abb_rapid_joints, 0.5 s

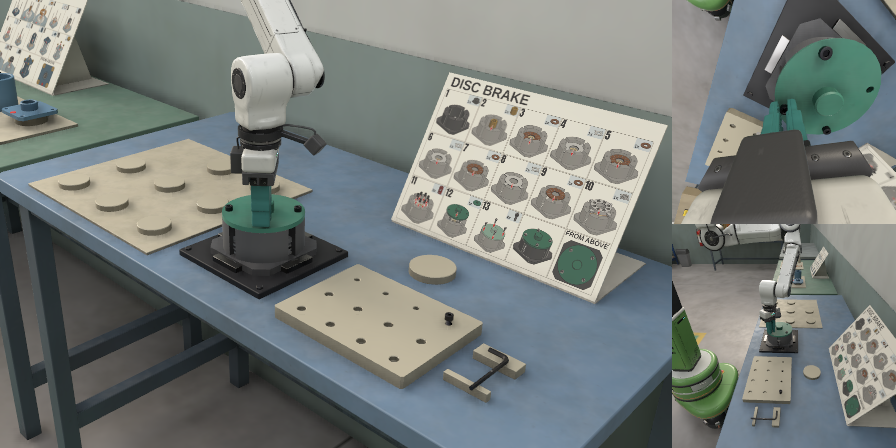R joints -11 98 130 115 -79 -51 123, 608 -194 98, 0 0 -100, 74 68 0, 12. Torso joints 566. Base. Camera -156 -1061 641, 66 61 -43, 69 -73 3
MoveAbsJ [-10.8,97.6,129.8,114.6,-79.5,-50.7,122.6], vmax, fine, tool0;
g_MoveTo 11.8;
Set_torso [565.6];
Set_base [0.0,0.0,0.0];

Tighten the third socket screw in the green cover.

MoveAbsJ [-10.8,97.5,129.8,114.5,-79.4,-50.7,122.5], vmax, fine, tool0;
g_MoveTo 26.8;
